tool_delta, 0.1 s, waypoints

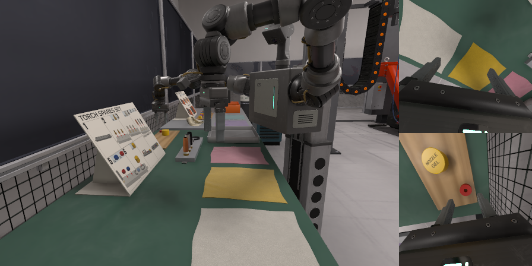R -279 262 1518, 0 100 0, -99 0 10, 54. L 35 133 584, 0 100 0, -22 0 98, 110. Base. Camera 349, -1 23 97, 100 3 0

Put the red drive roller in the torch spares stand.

R500500521501500500500 L500500500 B500500501
